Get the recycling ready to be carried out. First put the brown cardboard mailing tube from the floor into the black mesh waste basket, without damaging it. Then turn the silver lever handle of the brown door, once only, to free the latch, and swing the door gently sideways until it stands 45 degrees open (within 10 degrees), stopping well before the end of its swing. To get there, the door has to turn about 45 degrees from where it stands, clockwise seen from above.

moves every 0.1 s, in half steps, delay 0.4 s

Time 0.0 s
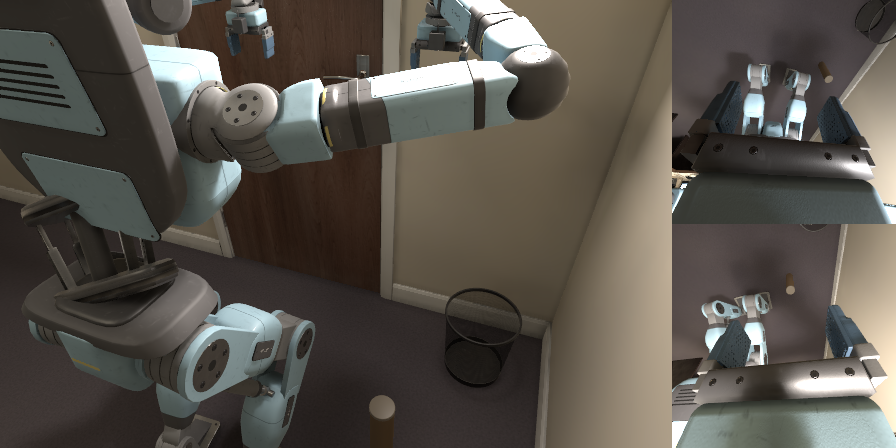C538 R553600508500600500592500462094e566568410 L437601565500600500592500462094e339570576

hold
R500502500 L500502500
R500508500e500508500 L500508500e500508500
R500518500e500518500 L500518500e500518500
R500526500e500526500 L500526500e500526500
R500532500e500534500 L500532500e500532500
R500540500e500540500 L500540500e500540500
R500546500e500542500 L500546500e500544500
R500552500e500544500 L501552501e499548501
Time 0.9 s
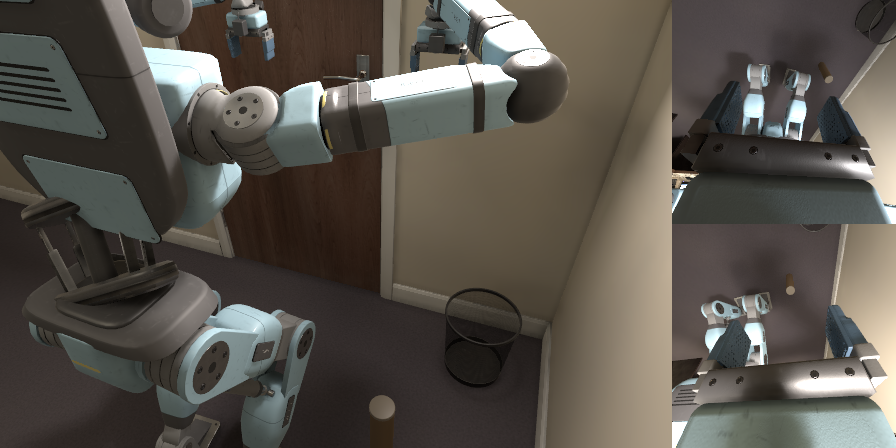C538 R553602508500600500592500462094e566571410 L437603565500600500592500462094e339573576

R500546500e500542500 L500546503e500544500
R500542500e500542500 L500542500e500542500
R500540500e500542500 L499540499e500542500
R500542500e500542500 L500542500e500542500
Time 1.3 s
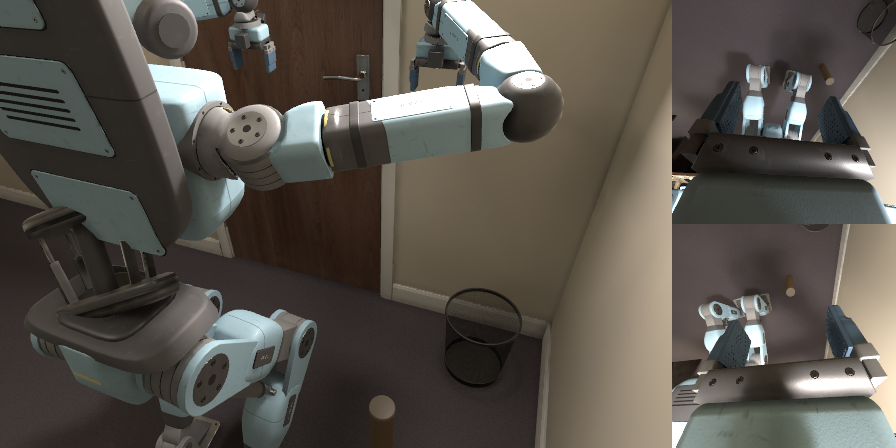C538 R553612508500600500592500462094e567580410 L437613565500600500592500462094e339583576

R500542500e500542500 L500542500e500542500
R500542500e500542500 L500542500e500542500
R500540500e500542500 L500540500e500540500
R500540500e500542500 L500540500e500540500
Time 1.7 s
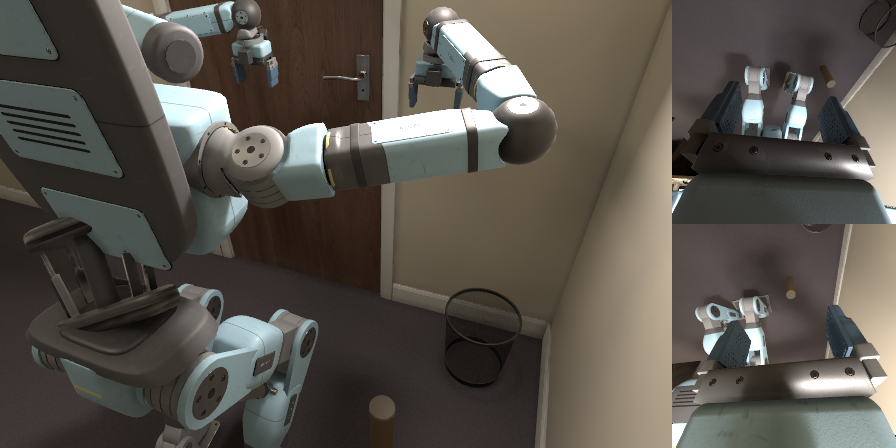C538 R553622508500600500592500462094e567590410 L437623565500600500592500462094e339593576

R500540500e500540500 L500540500e500540500
R500538500e500540500 L500538500e500540500
R500540500e500540500 L500540500e500540500
R500540500e500540500 L500540500e500540500
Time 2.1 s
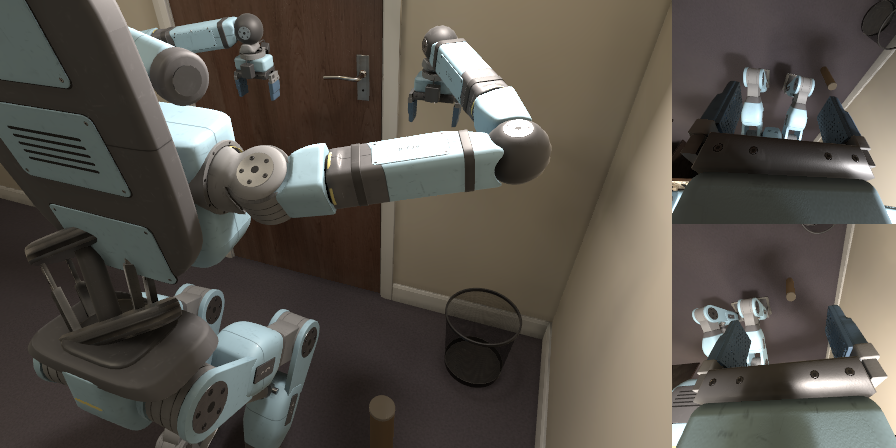C538 R553631508500600500592500462094e567599410 L437632565500600500592500462094e339602576

R500538500e500540500 L500538500e500538500
R500540500e500540500 L500540500e500540500
R500540500e500538500 L500538500e500540500
R500540500e500538500 L500540500e500540500
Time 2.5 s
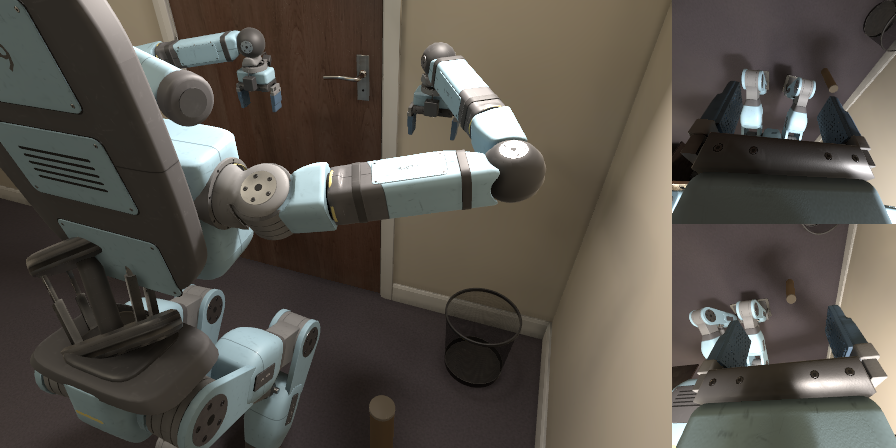C538 R553640508500600500592500462094e567608410 L437641565500600500592500462094e339611576

R500536500e500538500 L500538500e500538500
R500538500e500540500 L500538500e500538500
R500542500e500540500 L500540500e500540500
R500540500e500540500 L500540500e500540500
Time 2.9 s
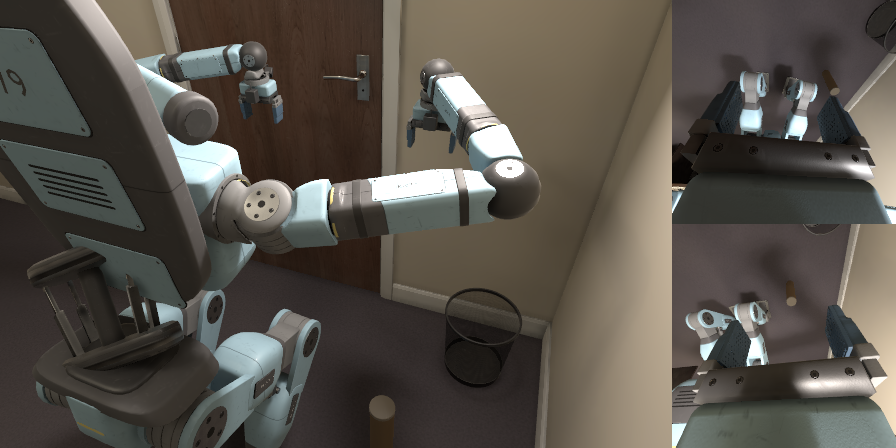C538 R553649508500600500592500462094e567617410 L437650565500600500592500462094e339619576

R500538500e500540500 L500540500e500540500
R500540500e500540500 L500540500e500540500
R500540500e500540500 L500540500e500540500
R500540500e500540500 L500540500e500540500
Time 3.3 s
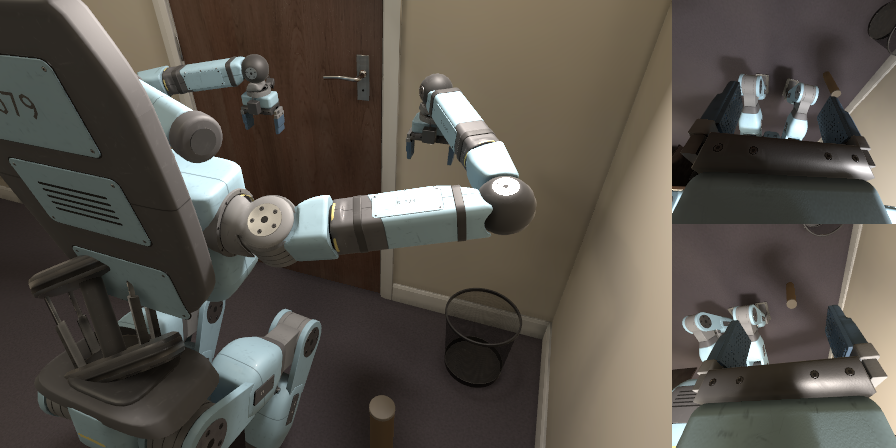C538 R553658508500600500592500462094e567625410 L437659565500600500592500462094e339628576

R500536500e500538500 L500536500e500538500
R500530500e500536500 L500530500e500534500
R500522500e499530501 L500522500e501526499
R500514500e500518500 L500514500e499518499
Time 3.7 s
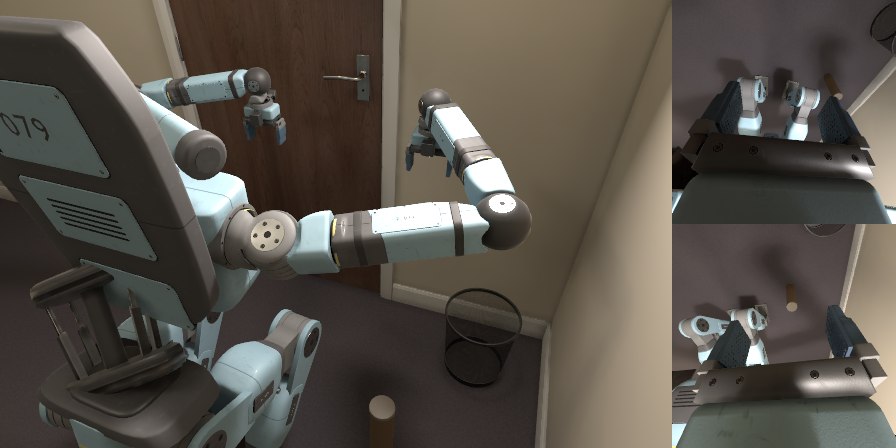C538 R553666508500600500592500462094e567634410 L437668565500600500592500462094e339637576

hold
hold
hold
hold
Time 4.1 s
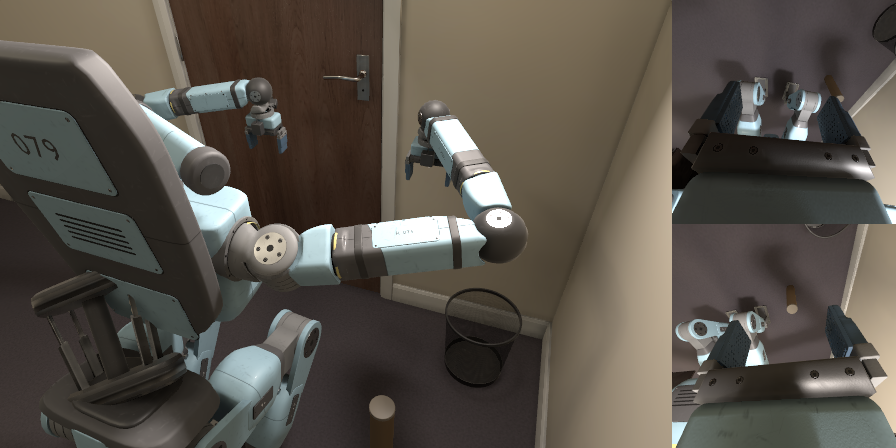C538 R553673508500600500592500462094e566641410 L437674565500600500592500462094e339643576

hold
R497512494500504500500
R493528487500510497500
R489552477501518496500
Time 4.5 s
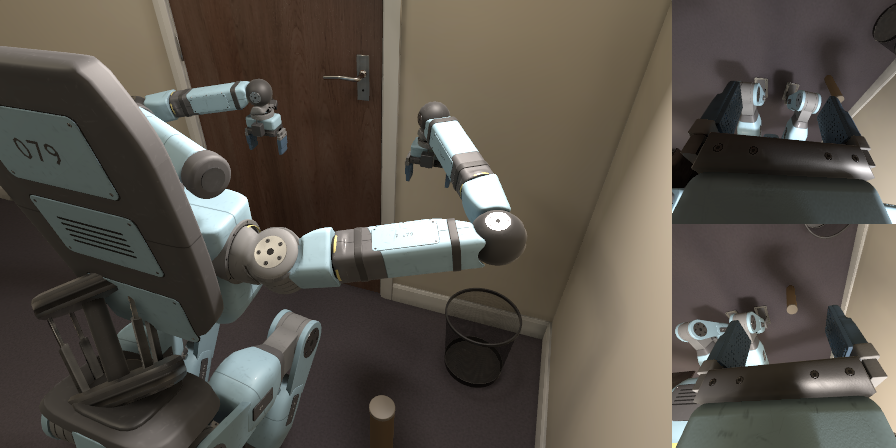C538 R553673508500600500592500462094e566641410 L437674565500600500592500462094e339643576

R483572469501526493500
R480586461503532491500
R476592456503536491500
R476592454503536491500
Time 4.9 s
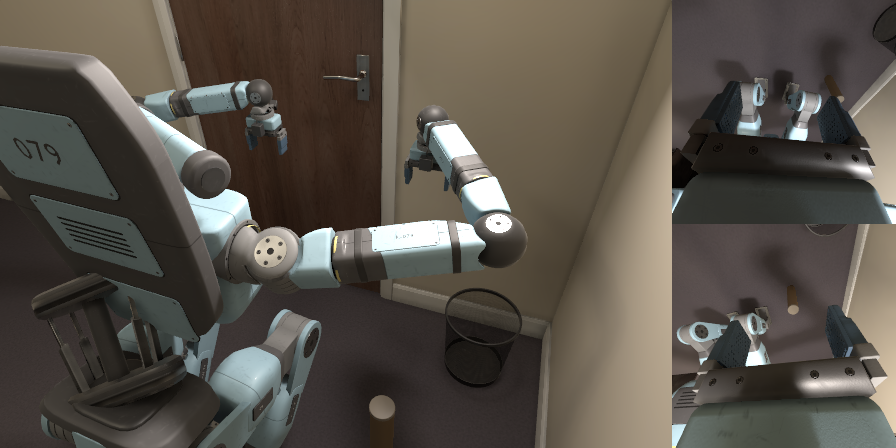C538 R552677506501600500590499457094e567643407 L437674565500600500592500462094e339643576

R476592454501536493500
R476590454501536493500
R474590452503536491500
R474588452503536491500
